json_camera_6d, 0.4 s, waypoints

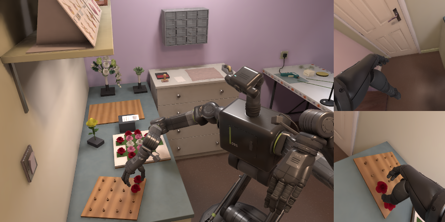R -154 343 1252, 3 88 47, -91 22 -36, 53, tips 15 13 124, 24 80 125, 6 81 126, -10 40 66, -22 39 60. L 316 232 718, 3 88 48, 74 -33 58, 96, tips 15 12 123, 21 -106 124, 4 -106 125, -13 -107 122, -28 -104 102. Base. Camera 973, -3 -88 -48
{"right": {"position": [-0.154, 0.343, 1.252], "rotation": [0.424, 0.420, -0.803, -0.905, 0.223, -0.362], "gripper": 0.053, "thumb": [0.015, 0.013, 0.124], "index": [0.024, 0.080, 0.125], "middle": [0.006, 0.081, 0.126], "ring": [-0.010, 0.040, 0.066], "little": [-0.022, 0.039, 0.060]}, "left": {"position": [0.316, 0.232, 0.718], "rotation": [-0.667, -0.339, 0.663, 0.744, -0.334, 0.578], "gripper": 0.096, "thumb": [0.015, 0.012, 0.123], "index": [0.021, -0.106, 0.124], "middle": [0.004, -0.106, 0.125], "ring": [-0.013, -0.107, 0.122], "little": [-0.028, -0.104, 0.102]}, "base": [0.000, 0.000, 0.000]}

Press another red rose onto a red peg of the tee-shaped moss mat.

{"right": {"position": [-0.154, 0.379, 1.270], "rotation": [0.424, 0.419, -0.803, -0.905, 0.223, -0.362], "gripper": 0.053, "thumb": [0.015, 0.013, 0.124], "index": [0.024, 0.080, 0.125], "middle": [0.006, 0.081, 0.125], "ring": [-0.010, 0.040, 0.066], "little": [-0.021, 0.039, 0.060]}, "left": {"position": [0.316, 0.233, 0.718], "rotation": [-0.667, -0.339, 0.663, 0.744, -0.333, 0.578], "gripper": 0.096, "thumb": [0.015, 0.012, 0.123], "index": [0.021, -0.106, 0.124], "middle": [0.004, -0.106, 0.125], "ring": [-0.013, -0.107, 0.122], "little": [-0.028, -0.104, 0.102]}, "base": [0.000, 0.000, 0.000]}
